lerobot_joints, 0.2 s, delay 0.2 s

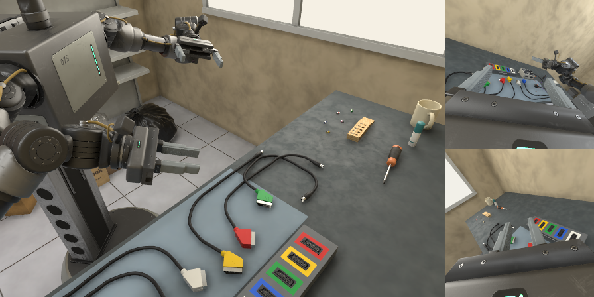R joints 43 67 -18 142 -62 -41 -54, 534 -329 309, 93 23 -28, 21 -97 -11, 34. L joints 50 45 -30 137 -43 -13 -71, 475 82 352, 43 -90 -7, -85 -43 30, 110. Torso joints 701. Camera 668 -766 690, -13 78 -61, 99 14 -4
{"right_j1.pos": 43.2, "right_j2.pos": 66.6, "right_j3.pos": -18.4, "right_j4.pos": 142.4, "right_j5.pos": -62.5, "right_j6.pos": -40.9, "right_j7.pos": -53.8, "right_grip.pos": 31, "left_j1.pos": 50.3, "left_j2.pos": 44.7, "left_j3.pos": -30.3, "left_j4.pos": 137.1, "left_j5.pos": -43.4, "left_j6.pos": -12.7, "left_j7.pos": -71.1, "left_grip.pos": 100, "t1.pos": 700.9}

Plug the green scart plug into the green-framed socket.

{"right_j1.pos": 67.6, "right_j2.pos": 55.2, "right_j3.pos": -43.1, "right_j4.pos": 141.0, "right_j5.pos": -84.4, "right_j6.pos": -50.5, "right_j7.pos": -27.0, "right_grip.pos": 31, "left_j1.pos": 50.3, "left_j2.pos": 44.7, "left_j3.pos": -30.3, "left_j4.pos": 137.1, "left_j5.pos": -43.4, "left_j6.pos": -12.7, "left_j7.pos": -71.0, "left_grip.pos": 100, "t1.pos": 700.6}
